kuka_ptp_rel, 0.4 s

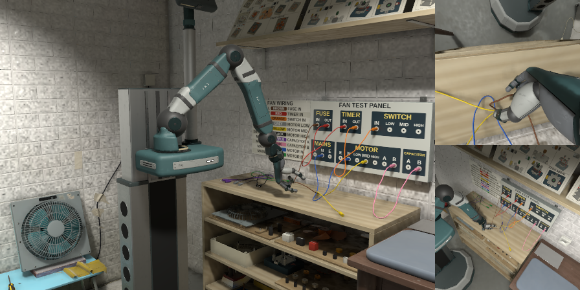R joints -69 38 122 -8 -150, 279 476 71, 59 67 -46, -49 -16 -86, 32, tips 15 14 124, 15 80 125, 6 43 74. Torso joints 660. Base. Camera 1300 -798 457, -77 63 -14, 64 77 -1

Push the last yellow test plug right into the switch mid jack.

PTP_REL {A1 -0.89, A2 -2.68, A3 1.05, A4 7.19, A5 6.17}
GRIP(32.8)
